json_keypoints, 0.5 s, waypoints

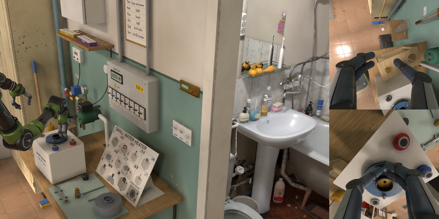R 581 57 237, -1 0 -100, -74 -67 1, 6, tips 0 -12 145, 12 11 146, -12 12 146. L 550 439 322, 31 14 -94, 87 -44 22, 42, tips 0 30 146, 12 -28 146, -12 -29 147. Base. Camera -407 -1610 1207, 68 62 -40, 67 -74 1
{"right": {"points": [581.9, 57.3, 356.6, 590.9, 66.0, 236.5, 571.4, 48.4, 236.6], "thumb": [0.0, -12.2, 145.2], "index": [11.5, 10.7, 146.0], "middle": [-11.5, 11.6, 146.1]}, "left": {"points": [512.2, 422.3, 434.4, 576.6, 425.8, 328.6, 523.0, 452.9, 314.8], "thumb": [0.0, 30.0, 145.6], "index": [11.5, -28.5, 146.4], "middle": [-11.5, -28.9, 146.6]}, "base": [0.0, 0.0, 0.000]}

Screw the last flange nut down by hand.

{"right": {"points": [581.3, 57.7, 358.5, 591.8, 69.9, 238.5, 570.7, 45.6, 238.5], "thumb": [0.0, -15.3, 145.4], "index": [11.5, 14.3, 146.9], "middle": [-11.5, 13.8, 146.3]}, "left": {"points": [512.4, 422.4, 434.3, 577.0, 425.9, 328.6, 523.0, 453.1, 314.7], "thumb": [0.0, 29.9, 145.0], "index": [11.5, -28.7, 146.4], "middle": [-11.5, -29.0, 146.7]}, "base": [-0.1, 0.1, 0.001]}
